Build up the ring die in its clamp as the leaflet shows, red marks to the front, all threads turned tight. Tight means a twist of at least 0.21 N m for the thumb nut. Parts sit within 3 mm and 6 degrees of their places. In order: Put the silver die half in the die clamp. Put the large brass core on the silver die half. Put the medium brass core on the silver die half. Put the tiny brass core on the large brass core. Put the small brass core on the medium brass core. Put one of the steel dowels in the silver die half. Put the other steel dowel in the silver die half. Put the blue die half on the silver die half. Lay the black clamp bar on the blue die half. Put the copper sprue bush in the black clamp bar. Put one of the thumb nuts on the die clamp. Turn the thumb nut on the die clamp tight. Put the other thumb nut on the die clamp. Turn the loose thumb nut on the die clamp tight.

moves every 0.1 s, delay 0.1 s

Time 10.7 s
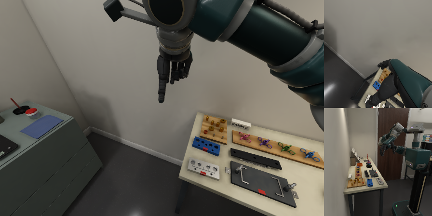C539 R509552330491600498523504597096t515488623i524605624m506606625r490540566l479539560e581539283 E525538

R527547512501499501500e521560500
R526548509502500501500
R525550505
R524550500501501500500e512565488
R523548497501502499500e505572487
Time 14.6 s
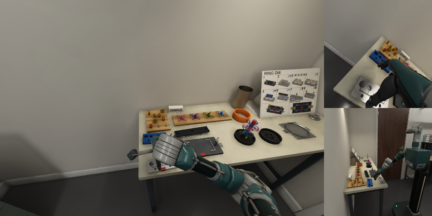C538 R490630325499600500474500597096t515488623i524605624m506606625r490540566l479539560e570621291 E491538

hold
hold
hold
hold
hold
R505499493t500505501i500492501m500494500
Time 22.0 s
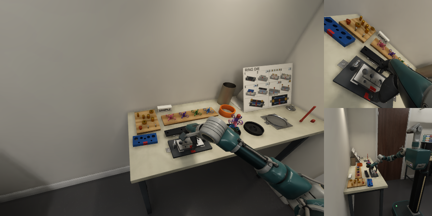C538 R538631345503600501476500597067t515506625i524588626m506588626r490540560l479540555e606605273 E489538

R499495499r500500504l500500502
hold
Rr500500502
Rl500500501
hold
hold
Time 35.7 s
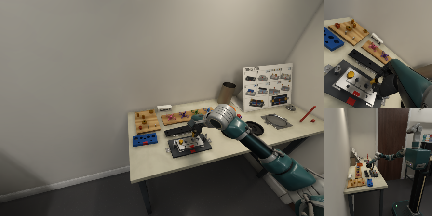C538 R547625351499600500476500597006t516531624i516560626m507544568r490542561l479540555e609600271 E489538

R507505494t500504499i500496499
R502503497t500503499m500500501r500499501l500499501
R500501499i500497499m500500502r500499502l500499502
Rt500502500
Rt500503500m499500502r500500502
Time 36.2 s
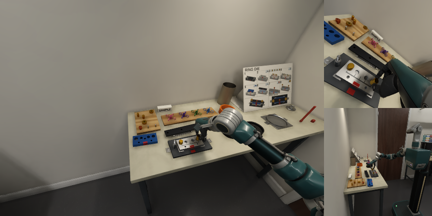C538 R549626350500600500476500597007t515530624i515560626m507544570r490541562l478539556e611599268 E489538

Rt501505499i501496499r500500501
hold
R499500500501500500500t500504499r500500499
Rt500503499i500497499
R499501501501500499500r500500501
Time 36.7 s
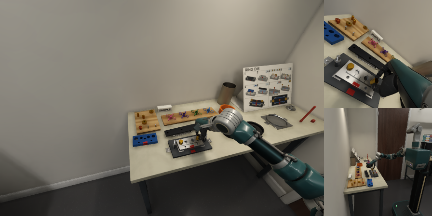C538 R549627350500600500476500597006t516530625i516560626m506544571r490541562l478539557e611599268 E489538

R499502501501500499500t500502499r500500501
R500504501501500500500t500504499i500496499
R500505500t501506499i501494499m500500499r500500499
R500505499t501509498i501492498m500500498r500500498l501501498
R499506499m500500497r500500497
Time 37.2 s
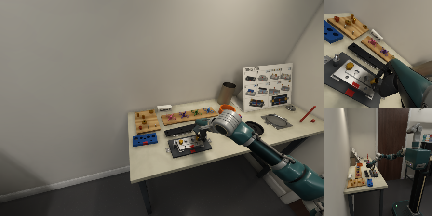C538 R549629351500600501476499597006t516531624i516560626m506544570r490541562l479540556e611600268 E489538

R499505499t500506499i501494498m500500497l500501498
R499503499t500504499i501495498r500501498
R499501499i500496499m501500500r500501500
Rt500503499i500497499m500500501r500500501l501499501
Rm500500502l501499502
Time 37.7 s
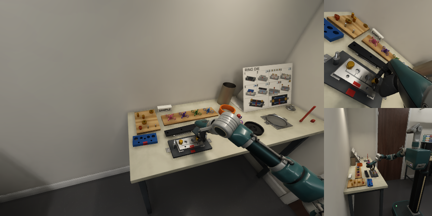C538 R549631351500600501476499597006t515530624i515560626m506544568r490541561l479540555e611601267 E489538

Rr500499502
Ri500498499r500500501
R499499499t500501500i500499500m500500499r500500499l500500499
R499498499t500499500i500501500
Ri500501500
R499498499t500498500i500502500
R499494499t500497500i499503500
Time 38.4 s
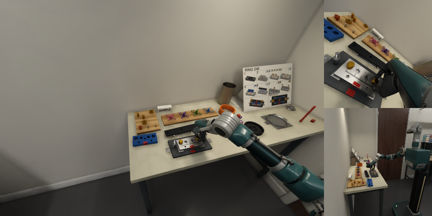C538 R549630351500600501476499597009t515529624i516561626m506544569r490541561l479540555e611601267 E489538

R498489499t500494500i499507500m500500501r500500501l500500501
R493489503t500496500m500500502r500500502l500500502
R484492508t500501500i500502500m500499504r500500503l500500503
R470494515i500501500
R458492522m500500502r500500502
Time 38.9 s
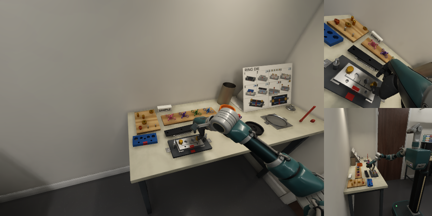C538 R544626354500600501476499597015t515525624i515567626m506543572r490541563l478540557e605604275 E489538

R450492526t500501500m500500502r500500502l501500501
R446493527500500500500
R445494527l500500501
R445495528
R446496528
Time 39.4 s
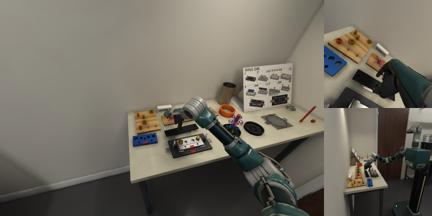C538 R517623368500600501476499597013t515527624i515568626m506543574r490541565l479539559e578610297 E489538

R446497528
R445497528500500500500
R445498528
R445500529
R446502528
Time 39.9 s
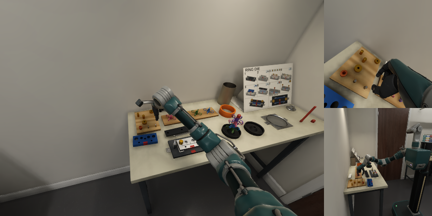C538 R488622384501600500476501597013t515527624i515568626m506543574r490541566l478540559e549604311 E489538

R449504526
R455507524501500501500
R467508517
R480507510
R491504505
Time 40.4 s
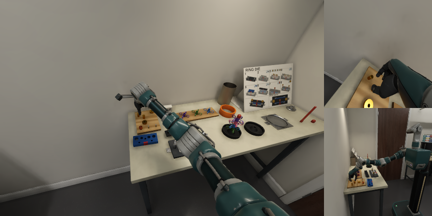C538 R466624396501600500475501597013t515527624i515568626m506543574r490541566l478540559e528594314 E489538

hold
hold
hold
hold
R500503499t500501500i500498500
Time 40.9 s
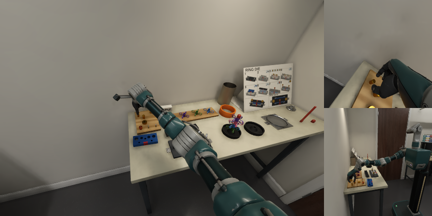C538 R464625398500600500476500597013t515527624i515568626m506543574r490541566l478540559e527594314 E489538

R500506500
R500510501
R500511500t500503500i500495500
R500509499t500505500i501493500
R500505499t500505500i501493500
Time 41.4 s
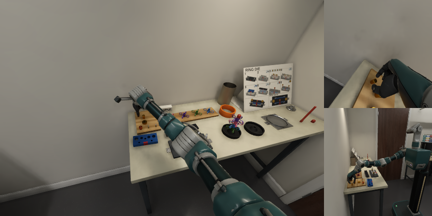C538 R465630398500600500476500597009t515529624i515564626m506543574r490541566l478540559e527596314 E489538

R499502499t500505500
Rt500501500i500496499
Rt500505498i501492497m500500499r500500499l501500499
Rt500506498i501491497m500500497r500500497l501500497
Rt501508498
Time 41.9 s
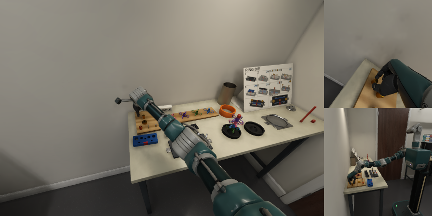C538 R464631398500600500476500597003t515532624i516557625m506543573r490541565l479540559e527596313 E489538

Rt501509498m500500497r500500497
R500496499i501493498m500500497r500500497l500500498
R500493498m500500497l500500498
R503488496i502492498m500500497r500500497l500501498
R508484492e511498504
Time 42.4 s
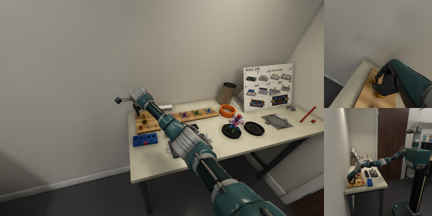C538 R465629398500600500476500597002t515533624i516558626m507543569r490540561l479540555e527596314 E489538

R519477485t500507498i501492498m500500497r500501498l500501498
R529473478t500506499i500493498
R538475471t500504499i500494498m500501499r499501499
R544480465t501503499i501496498m500501501r499501501l500500501
R547485463i501497499m500500502r500500502l500499502
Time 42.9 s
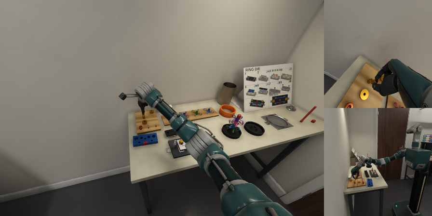C538 R479617387500600501476499597003t515533625i516557626m507544566r490541558l478541553e547601312 E489538

R548488462t500503499i500498499m500500503r500500503l501499503
R548492462t500506498i500495498e548509484
R548496462t501508498i501492498m499500500r500500499l501500500
R548499462t501509498m500500497l500501498
R548502462t501508498r500501497
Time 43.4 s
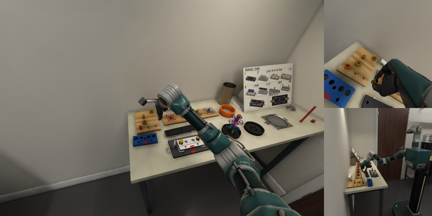C538 R504613368499600501476499597003t515533624i516558626m506544568r490541560l479540555e573607302 E489538

R548506462i501492497m500500497l500501498
R547511463t500506498i501493497r500501498
R541517467t500504499i501494498
R534523473t500505499m500500501r500500501
R522523482t501508498i501493498r500500501
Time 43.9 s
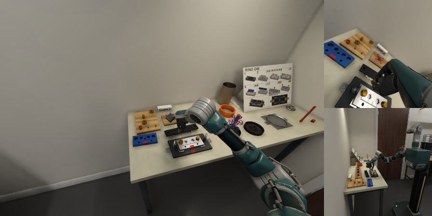C538 R528619349499600501476499597003t515533624i516558626m506544565r490542558l478541553e597609281 E489538

R512519489i501492498m500501500r499500500
R504512495r500500499
R501506498m500500499
Rt500506498i501493498
Rt500505498i501495498m500499501
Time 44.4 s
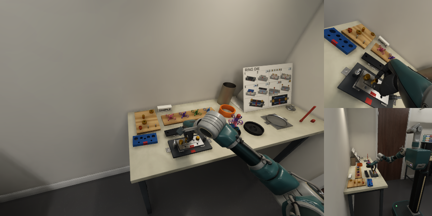C538 R533626346500600500476500597003t515533624i516558626m506545565r490542558l479541553e601609275 E489538

Rt500504499i501496499m500499502r500499501l500499501
Rt500504499m500500503r500499502l500499502
Rt501508498i501493498m500500502
R499500500i501492497m500501500l501500500
R499500501501501501500t501507499i501493498m500500499r500501499
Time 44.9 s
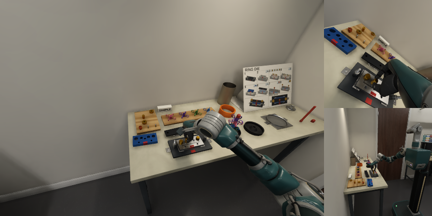C538 R533626346500600500476500597003t515533624i516558626m506544568r490541560l478540554e601609275 E489538

R499501501502501502500t500506499
R500502501502500503500t500507498
R500503501502500502500t500506498i500494498
R500505500t500504499i500495499r500500501l500500501
R499506499i500496499m500500502r500499502
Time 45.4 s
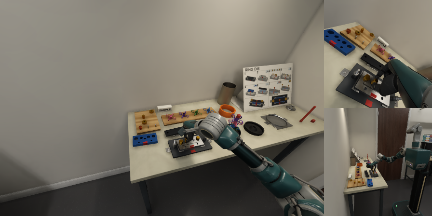C538 R533628347496600503476497597003t515533624i516558626m506544567r490542559l479540553e602610273 E489538

R499506499t501503499l500500502
R499505499i501497499m500500503r500499502l500499502
R499504499t500502499m500500503r500499502l500499502
Rr500500502l500500502
Rt500503500
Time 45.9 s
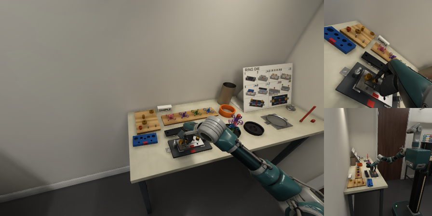C538 R533631347496600503476496597004t515532624i516558626m506544570r491540562l478539556e602611272 E489538

Rt500507499i500495499
Rt500508498i500494498m500500498r499500498l501500499
Rt500505499i500495499r500500498l500500498
R499499499t501501499i501498499m500500499r500500499l500500499
Rt500498500i501500500m500500501r500500501l500500501
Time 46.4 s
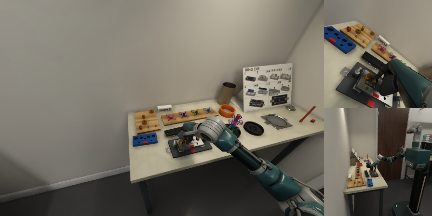C538 R533631347496600503476496597003t515533624i516558626m507544569r490541561l479540556e602611272 E489538

R499499499t500498500i500501500
R499498499t500498500i500502500r500500501
R499493499t500497500i499503500
R498488499t500494500i499507499m500500501r500500501
R494487503500499500500t500497500i499507499m500500502r500500502l500500501
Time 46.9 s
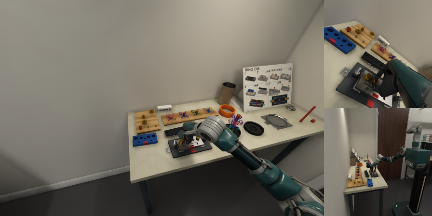C538 R533629347496600503476496597008t515529624i516560626m507544570r490541563l478540557e602610273 E489538

R486487509500498500500t500501500i500503500l500500502
R473487520500496499500t500499500i500504500m500500502r500500502
R461486530500495499500t500499500
R452489536500494499500l501499501
R448493538500494499500m500499501r500499501
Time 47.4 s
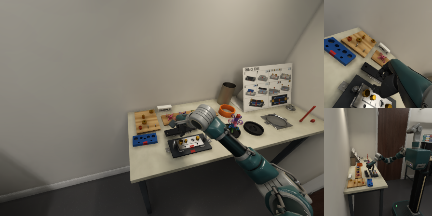C538 R520622357497600502470497595014t515526624i516567625m507544573r490541565l478540559e585612291 E489538

R447496538500494499500
R447499539500493499500
R447502539500493499500
R448504539500494500500
R450506537501494500500
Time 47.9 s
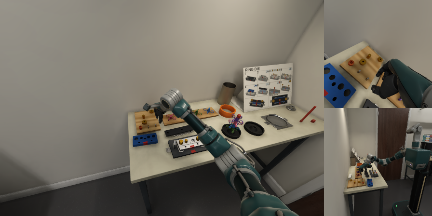C538 R492621379499600500459500591015t515526624i515568625m507543574r490540566l479539560e557606308 E489538

R454508534501495500500
R465508526501496500500
R478506516
R491504507501499500500
hold
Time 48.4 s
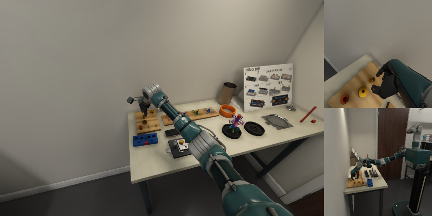C538 R474625393500600499452501588015t515526624i515568625m507543574r490540566l479539560e540599314 E489538

hold
R499500499
hold
R499500499t500501500
R499503499i500499500
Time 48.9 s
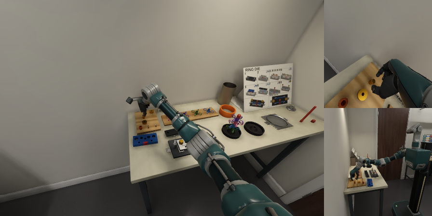C538 R474625393500600500452500588015t515526624i515568625m507543574r490540566l479539560e540599314 E489538

R499506500
R499510500
R499512500t500503500i500498500
R499510499t500505500i500495500
R499505499t500505500
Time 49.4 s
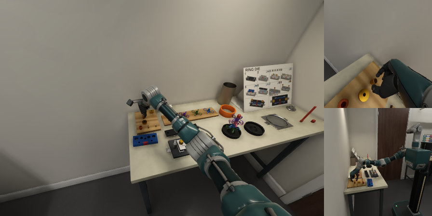C538 R474630394500600500452500588012t515528624i516566625m507543574r490540566l479539560e539601313 E489538

Rt500505500i500495500
Rt500501500i500498500
Rt500506498i500494498m500500499r500501498l500501499
Rt500508497i501492497m500500497r500500497l500500497
Rl501500497
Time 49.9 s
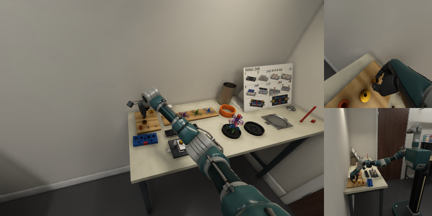C538 R474631394500600500452500588004t515533624i516561625m507543574r490540565l479539559e539601313 E489538

Ri501493498m500500497r500500497l501500497
R499497499m500500497r500500497l501500497
R500494498m500500497r500500497
R506491494500501500500m500500497r500500497l500500498
R514490490
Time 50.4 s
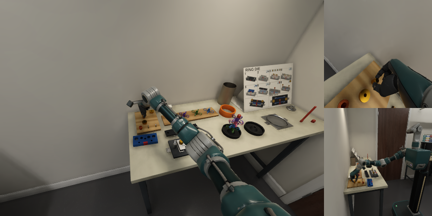C538 R474629394500600500452500588003t515534624i516560625m507544569r491540560l479539555e541601313 E489538

R526489482500503500500m500500497r499501498l500501498
R537488474500504500500e540511491
R546489469500505500500
R550491466500505500500m500501498r500501499l500501499
R551494465499506500500
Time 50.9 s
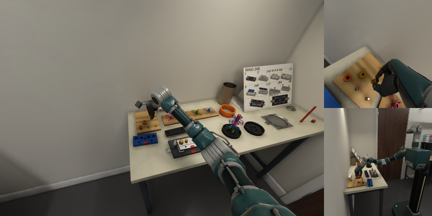C538 R492624382500600501458499591003t515534624i516560625m507544565r490541558l479540553e562608306 E489538

R551495465499506500500
R550497465499505499500r500501499
R551498466499505499500
R551499466499506500500
R551499465500506500500
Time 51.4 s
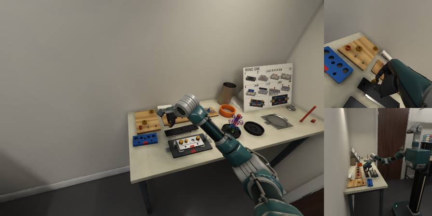C538 R519622363500600500468499595004t515534624i516560625m507545564r490542557l479541552e587610290 E489538

R548502467500505499500
R543504470499504499500
R531506478499503500500e533484468
R519507486499502500500
R509506493
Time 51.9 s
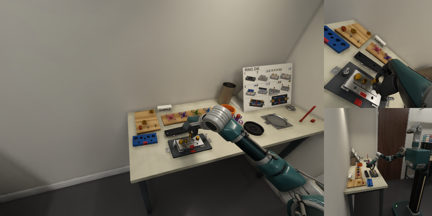C538 R541625349499600500475499597004t515534624i516560625m507545564r490542557l479541552e606604273 E489538

R502504498
hold
hold
hold
R500500499502500500500
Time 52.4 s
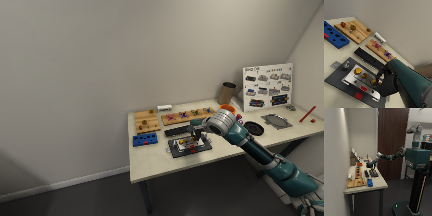C538 R542626348500600500476500597004t515534624i516560625m507545564r490542557l479541552e607604271 E489538

R500500499503500500500
R500501499503500500500
R499503499503500500500
R499504499t501506499r500501499
R499505499
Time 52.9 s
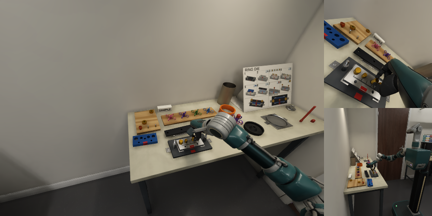C538 R543628348500600504476496597004t515534624i516560625m507545564r490542557l479541552e608604269 E489538

R499506499
R499506499
R499504499
R499503499
hold
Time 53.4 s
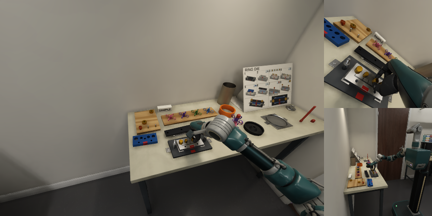C538 R543631348500600504476496597004t515534624i516560625m507545564r490543556l479541552e608605268 E489538

hold
hold
Rt500503499i500497499
R499498499t500499500i500499500
Ri500501500
R499498499t500498500i500502500
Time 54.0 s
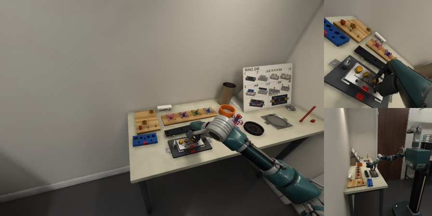C538 R543630348500600504476496597006t515532624i515561625m507545564r490543556l479541552e608605268 E489538

R500494499t500498500i500502500
R500489499t500497500i500503500
R499489499t500497500i500503500
R499492499t500497500m500500502r500499502l500499502
R499494499m500501504r500497503l501498503
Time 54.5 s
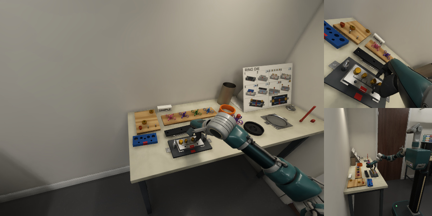C538 R543627348500600504476496597011t515528624i516565625m507545564r490542557l478541552e608604270 E489538

R499495499i499501500m500499504r500498506l500499505
R499496499t500499500m500497505r500499504
Ri500501500m499498505l500500502
Rr500500502l500500502
Rr500500502
